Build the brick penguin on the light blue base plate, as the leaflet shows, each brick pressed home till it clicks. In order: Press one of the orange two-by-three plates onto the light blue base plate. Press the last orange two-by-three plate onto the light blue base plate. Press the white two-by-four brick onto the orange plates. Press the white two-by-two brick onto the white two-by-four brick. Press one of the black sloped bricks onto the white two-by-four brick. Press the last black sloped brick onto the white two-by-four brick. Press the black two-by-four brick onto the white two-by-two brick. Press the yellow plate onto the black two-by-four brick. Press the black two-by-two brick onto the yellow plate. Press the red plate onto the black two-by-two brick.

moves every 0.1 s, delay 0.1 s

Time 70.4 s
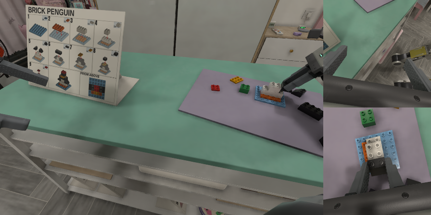C542 R607575361458588521545500589030e619547281 L443546306575562524526507404110e385557239

R500506500
R500507500
R500507500
R500509500499500499500
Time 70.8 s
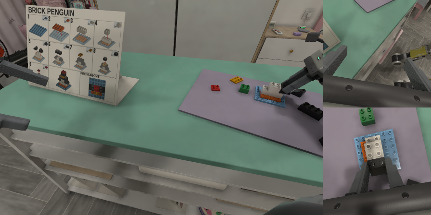C542 R607577361458588521545500589030e619548281 L443546306575562525526507404110e385557239

R500508500
R500509500
R500508500
R500505500
R500502500
R500501500500500500500
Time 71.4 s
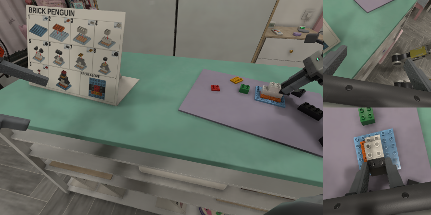C542 R607577361458588521545500589030e619548281 L443546306575562525526507404110e385557239

hold
hold
R500501500500500500515
R500501500500500500513
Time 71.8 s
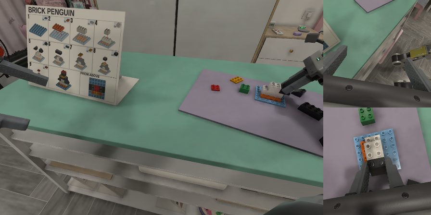C542 R607577361458588521545500589030e619548281 L442546306575562524526507404110e385557239

hold
hold
R499495500
R499487500
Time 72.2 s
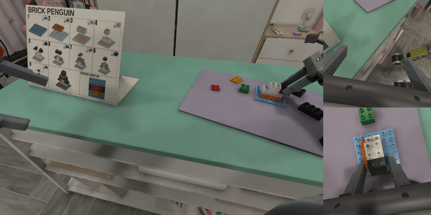C542 R607577361458588521545500589043e619548280 L443546306575562524526507404110e385557239

R505479502500504500500
R515476505500510501500
R525484508501515501500
R532498510501516501500
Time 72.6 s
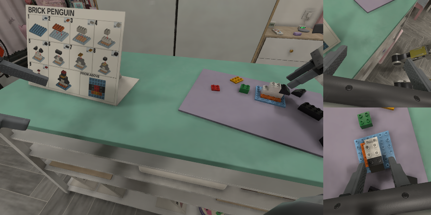C542 R611569362460588525554500584043e619545282 L443546306575562524526507404110e385557239

R534510510501517501500
R532516510501517500500
R525517508501515500506
R517515505501513501500
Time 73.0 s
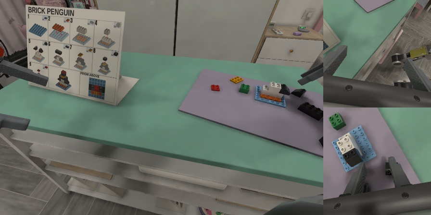C542 R625573366467587536573500569043e619546282 L443546306575562524526507404110e385557239

R510510503501509501500
R504504501500504500500
hold
hold
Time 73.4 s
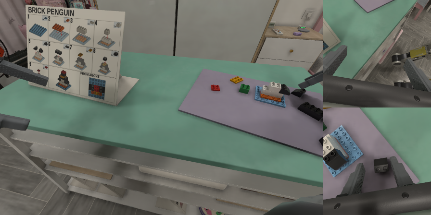C542 R628576367470587540580500560049e619548281 L443546306575562524526507404110e385557239

hold
hold
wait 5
R502512501500502500500
R504522502500504500500e500506495
